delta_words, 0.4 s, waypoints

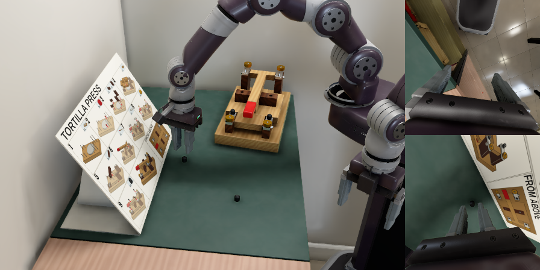R -58 690 973, 0 100 -1, -89 0 46, 27. L 343 648 676, 0 100 0, 73 0 -68, 94. Base. Camera 1602, 0 56 83, 100 1 0

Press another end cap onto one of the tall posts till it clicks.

R right 1 down 38 away 1 tipaway 0 close 1 L right 0 B500500500
